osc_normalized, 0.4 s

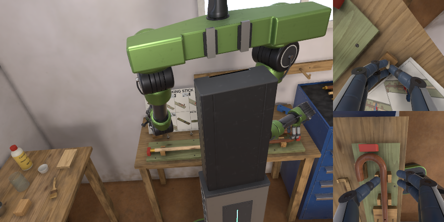R 267 -484 116, 0 0 -100, -100 9 0, 35, tips 0 -27 145, 12 26 146, -12 26 146. L 601 307 48, 0 0 -100, 87 50 0, 0, tips 0 8 145, 12 -9 147, -12 -6 145. Base. Camera -699 213 1171, 80 -1 -60, -12 -98 -15

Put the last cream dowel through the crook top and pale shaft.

[0.000, 0.000, 0.000, 0.000, 0.000, 0.000, 0.44, 0.000, 0.000, 0.000, 0.000, 0.000, 0.000, 0.000, 0.000, 0.000, -0.002, -0.002, 0.074, 0.000, 0.000, 0.000, 1.00, 0.000, 0.000, 0.000, 0.000, 0.000, 0.000, 0.000, 0.000, 0.000, 0.000, 0.000, 0.000]
